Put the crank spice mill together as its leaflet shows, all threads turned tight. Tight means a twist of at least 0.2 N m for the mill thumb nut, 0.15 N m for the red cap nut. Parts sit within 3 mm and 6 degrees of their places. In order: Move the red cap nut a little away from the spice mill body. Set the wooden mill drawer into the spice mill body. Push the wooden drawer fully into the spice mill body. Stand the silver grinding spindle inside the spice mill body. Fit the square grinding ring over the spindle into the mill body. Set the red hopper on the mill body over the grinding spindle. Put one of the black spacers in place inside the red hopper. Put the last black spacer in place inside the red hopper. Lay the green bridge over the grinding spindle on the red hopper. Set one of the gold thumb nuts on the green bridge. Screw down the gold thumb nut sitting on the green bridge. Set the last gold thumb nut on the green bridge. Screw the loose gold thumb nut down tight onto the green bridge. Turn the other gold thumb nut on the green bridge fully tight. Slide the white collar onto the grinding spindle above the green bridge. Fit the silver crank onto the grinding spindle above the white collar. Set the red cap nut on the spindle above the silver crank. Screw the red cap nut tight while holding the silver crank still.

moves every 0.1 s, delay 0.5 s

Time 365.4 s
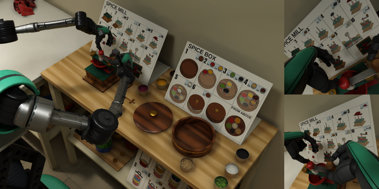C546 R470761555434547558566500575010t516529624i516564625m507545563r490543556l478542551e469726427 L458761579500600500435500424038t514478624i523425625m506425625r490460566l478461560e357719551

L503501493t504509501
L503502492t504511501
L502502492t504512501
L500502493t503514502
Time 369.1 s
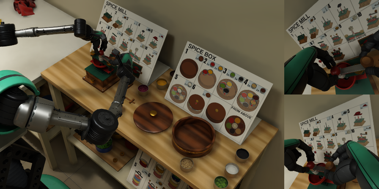C546 R470761554434547558566500575011t516528624i516564625m507545563r490543556l478542551e469726427 L454761570500600499466500406020t514470623i523434624m506435623r490460562l479460556e361722547

hold
hold
L500500500
hold
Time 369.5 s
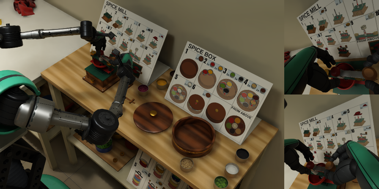C546 R471761555434547558566500575011t516528624i516564625m507545563r490543556l478542551e469726427 L454761570500600500481500402036t515480625i524429625m506429625r490460565l479460559e364722545

L502501500
Lt500493500i500506500m500506500
L502501500t500487500i500511500m500511500
Lt500487500i500513500m500512500
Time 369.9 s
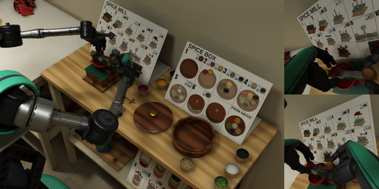C546 R471761555434547558566500575011t516528624i516564625m507545563r490543556l478542551e469726427 L454761570500600500481500402034t515478625i524429625m506429625r490460566l479461560e364721546

Lt500496498i500501499m500500499
Lt502484494i499503498m500503497r500500498l500500498
Lt503471487i498509495m499509493r500500497
Lt504466484i498514494m499513493r500500497l501500497
Lt504466484i498515494m499513494r500500497
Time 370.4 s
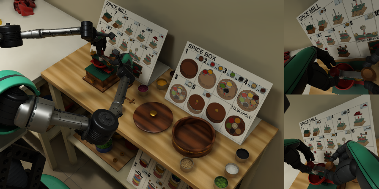C546 R471761555434547558566500575011t516528624i516564625m507545563r490543556l478542551e469726427 L454762570500600500481500402023t515473625i524434626m506435626r490460566l479461560e364721545

Lr500500497l501499498
Lr500500497l501500498
L500499503500502500500r500500497l500500498
L500499502500506500500l500500498
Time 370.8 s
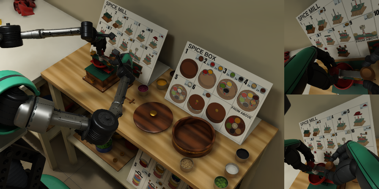C546 R470761554434547559566500575011t516528624i516564625m507545563r490543556l478542551e469726427 L455762569500600500481500402016t515469624i524438624m506438624r490460564l478461558e364721545

L500499502500510500500m500513494r500499497l500500498
L501499502500512499500
L501499502500512499500t503468485r500499498l500499498
L501499502500512500500
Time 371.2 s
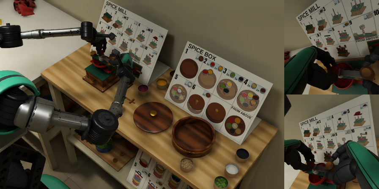C546 R470761554434547559566500575011t516528624i516564625m507545563r490543556l478542551e469726427 L454762569500600500480500402015t515468624i525438624m505438624r490460560l479460555e364721545

L501499502500512500500
L502499501500512500500t500468485r499499499l500499499
L502499501500512499500
L502499501500512499500
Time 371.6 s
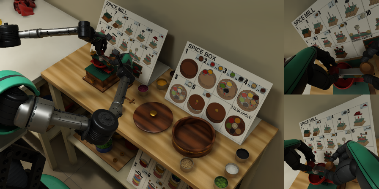C546 R470761554434547558566500575011t516528624i516563625m507545563r490543556l478542551e469726427 L454762569500600500468500405015t517468624i525438624m505438623r490459558l479460553e361721547

L502499501500510499500t499468485r500498499
hold
hold
hold
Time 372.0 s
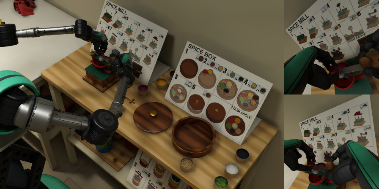C546 R470761554434547558566500575011t516528624i516563625m507545563r490543556l478542551e469726427 L454762569499600500452500412015t518468624i524437624m505439623r490458556l478458551e357722549

L502499500500505500500t498468485
L502499500500509500500
L502499500500511500500
Rt497512497 L502498500500510499500
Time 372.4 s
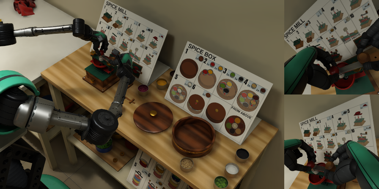C546 R470761554434547558566500575011t516528624i516563625m507545563r490543556l478542551e469726427 L454762569500600500445500417015t518468624i524437624m505439623r490457556l478458551e355722550

L502498500500507499500t497468485
hold
hold
Lt497476490i497512496m500509496
Lt498491498i499504499m500503499
